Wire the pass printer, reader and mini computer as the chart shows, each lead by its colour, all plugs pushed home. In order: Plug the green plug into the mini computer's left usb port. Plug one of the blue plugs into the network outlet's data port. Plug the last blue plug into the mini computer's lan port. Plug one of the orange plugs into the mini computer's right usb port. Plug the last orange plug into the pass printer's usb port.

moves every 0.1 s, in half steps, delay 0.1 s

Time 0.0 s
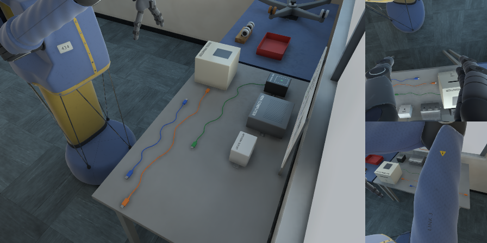C547 R454667569500600501563500577152t500408677i515590678m485590678e423575465

R499498501
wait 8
R499500499t500501500i500499500m500499500
R499512480500506500500t500509500i500491500m500491500e480480481
R500526456499512499500t500512500i500488500m500488500e458458463
R500538426499518499500t500511500i500489500m500489500e439444448
R500548407501522499500t500508499i500490499m500490499e429442442
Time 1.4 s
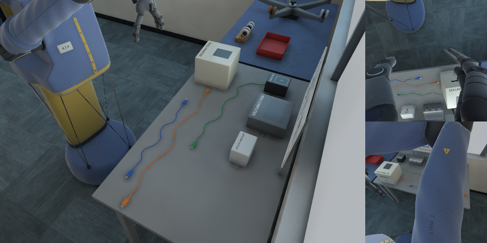C547 R454670564500600500566500575143t500416677i515582679m485582679e419571463

R502554395501526499500t500506500i500489500m500489500e437464430
R502558392501528499500t500506500i500489500m500489500e460504419
R502552407501524499500t500506500i500489500m500489500
R502542422500520500500t500507500i500489500m500489500
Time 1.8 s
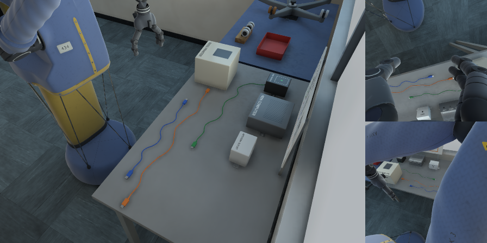C547 R454681543501600500579499562121t500426677i515569678m485569678e407564450

R501528446499514499500t500508500i500489500m500489500
R499518469497508500500t500508500i500489500m500489500
R501508487497504500500t500509500i500488500m500488500
R501504496t500509500i500488496m500488496
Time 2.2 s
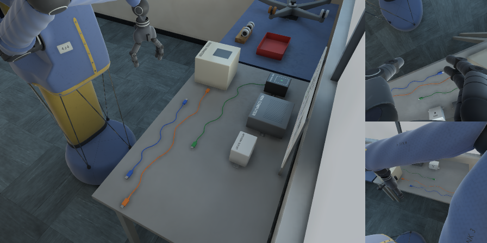C547 R454688530501600500585499552096t500436677i515554678m485554678e405570439

R500500500t500509500i500488491m500488491
Rt500509499i500488484m500488484
Rt500509500i500489486m500489486
Rt500511494i500490491m500490491
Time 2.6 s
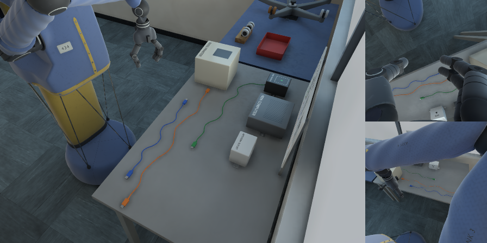C547 R454689529501600500585499552072t500445677i515539669m485539669e405570439

Rt500512488i500490496m500490496
Rt500512484i500491499m500491499
R499498504t500512487
R500498506t500509493
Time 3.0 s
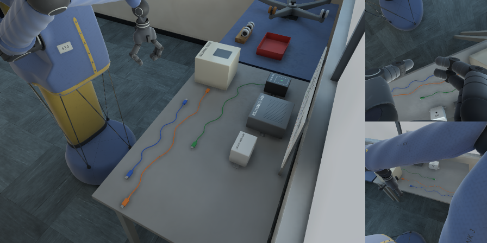C547 R454689529501600499585500552044t500460666i515527660m485527660e405570439

R500498506t500507498
Rt500505500
Rt500505500
Rt500504500
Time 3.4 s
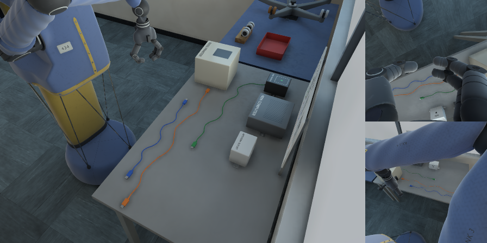C547 R454689530501600499585500552031t500471659i515524660m485524660e405570439

B502503501
B507512503
B515523506
B523535509
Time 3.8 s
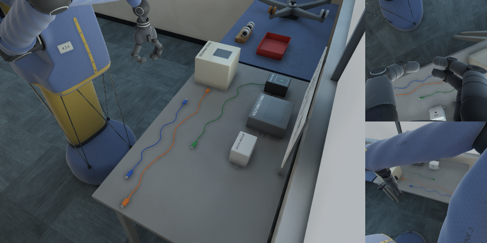C547 R457688531501600500585499553028t500474659i515524660m485524660e412570442

B528544511
B531550512
B533552513
B532550513
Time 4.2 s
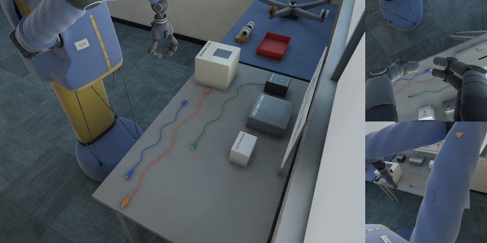C547 R477689541501600500583500555027t500474659i515524660m485524660e431570449

B528544511
B522536509
B516525506
B508512503
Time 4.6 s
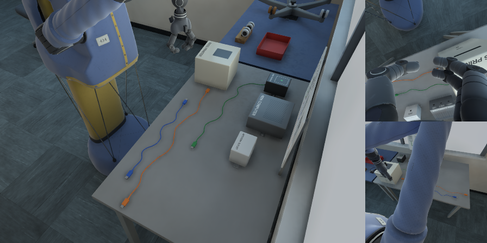C547 R498689553501600499582500558027t500474659i515524660m485524660e454569459

hold
hold
hold
hold
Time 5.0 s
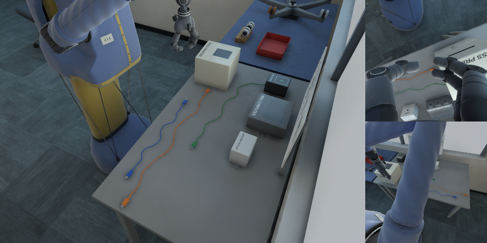C547 R500688555501600499581499558027t500474659i515524660m485524660e458569461

hold
hold
hold
R502506477500506500500
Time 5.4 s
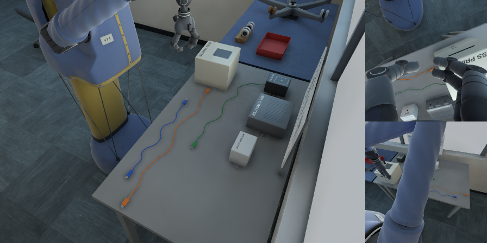C547 R501689555501600500581500558027t500474659i515524660m485524660e458570461

R505516447500514500500
R508526418499522499500
R511530398499526499500e466526422
R510534384499528499500e458528417
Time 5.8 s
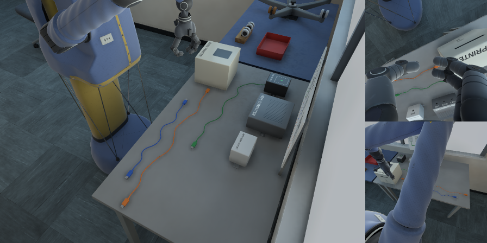C547 R502692545501600499586499551027t500474659i515524660m485524660e455573453

R513534378499530499500e455534414
R513536375499532499500e453536418
R514536376497532497500
R513538375496532499500
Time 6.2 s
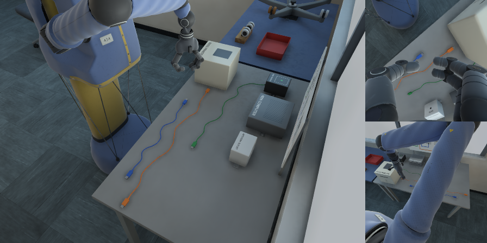C547 R504701516501600499596499528027t500474659i515524660m485524660e443581431

R513536378496532499500
R513536378497532497500e450534437
R513536378497532497500e450532442
R513534375496532499500e453536445
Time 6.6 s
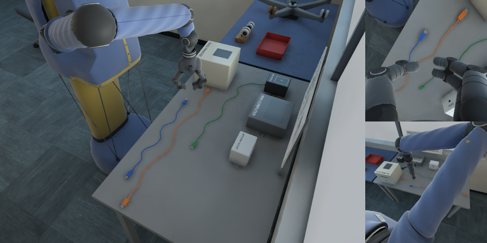C547 R506708493501600498600499508027t500474659i515524660m485524660e435587421

R514536376496532499500e457538449
R514536376496532499500e459538453
R514538376496532499500e460538458
R513542378496530499500e466540463
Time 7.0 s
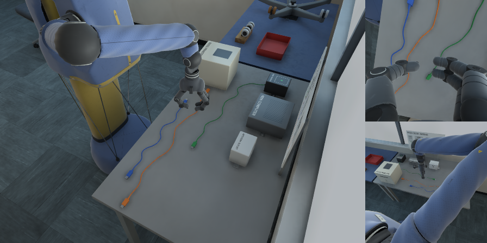C547 R508718463501600496598499482027t500474659i515524660m485524660e423596408

R513546386496530499500e473542467
R511548406496524499500e482542472
R509548432497518497500e491538481
R506540464
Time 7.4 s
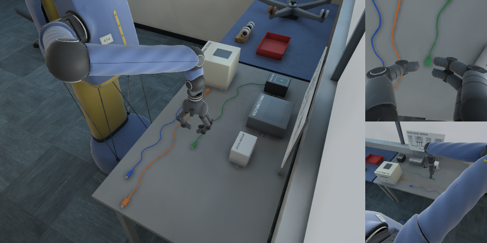C547 R510728441500600495593498464027t500474659i515524660m485524660e419604403

R502532489499504499500
R501528501
R499528504
R500518503
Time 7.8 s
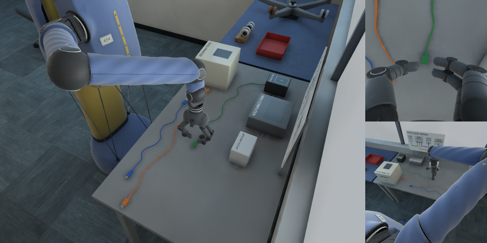C547 R511735437500600495592498460027t500474659i515524660m485524660e419608402

R500508503
hold
hold
hold
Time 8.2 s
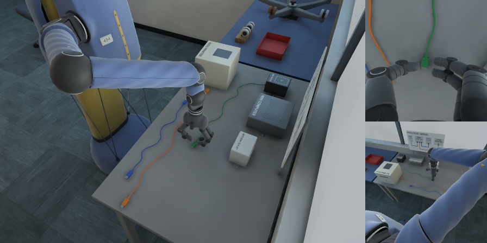C547 R511738437500600495592497461027t500474659i515524660m485524660e420610401

hold
hold
R500496503
hold
hold
R500496503
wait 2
R500500503499502501500
R500504506499504501500
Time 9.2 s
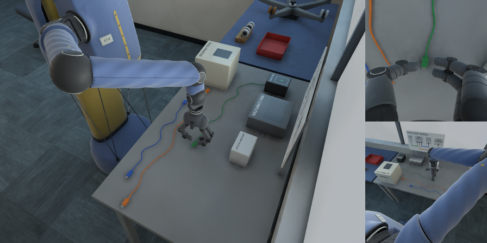C547 R511738437500600494592498460027t500474659i515524660m485524660e421610402

R500506508500506500500
R499506507499506499500
R497506506499506499500
R499506507500506500500
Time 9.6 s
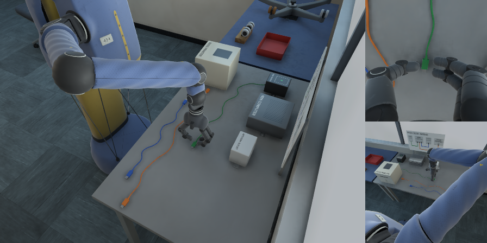C547 R511740438500600494590497456027t500474659i515524660m485524660e422611402

R502508504
R500508503
R499508501
R499508501e504504501
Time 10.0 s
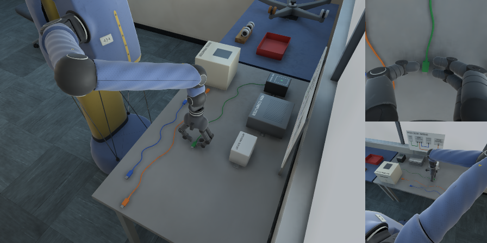C547 R511742439500600494589498455027t500474659i515524660m485524660e422612402

R500508503
R500508503
R500508503
R500510503
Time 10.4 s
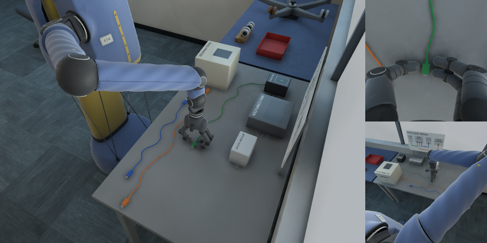C547 R511744439500600494589498455027t500474659i515524660m485524660e423613402

R500510503
R500496503
hold
hold
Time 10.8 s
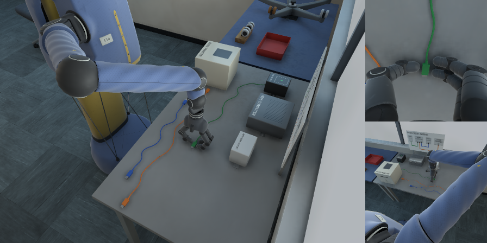C547 R511744438500600494589498455027t500474659i515524660m485524660e423614402

hold
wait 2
Rt500503500i500496500m500496500
R499500501t500504500i500495500m500495500
Rt500504500i500495500m500495500
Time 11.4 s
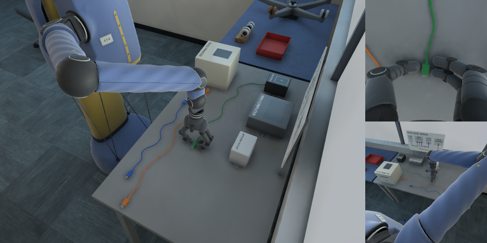C547 R511744439500600494589498455023t500476659i515521660m485521660e423614402

R499502501t500504500i500495500m500495500
R499504501i500495500m500495500
R499506501t500503500i500495500m500495500
Rt500503501i500496501m500495500
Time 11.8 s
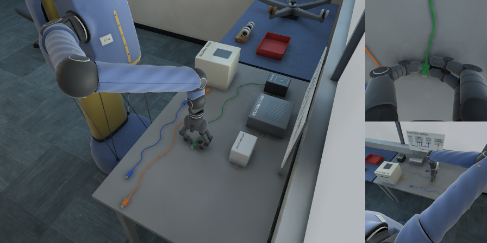C547 R511745438500600494589498455014t500480658i515516659m485517660e423614402

R500506503t500498501i500496501m500500499
R500508503i500496501
Ri500496500m500501499
Ri500496501
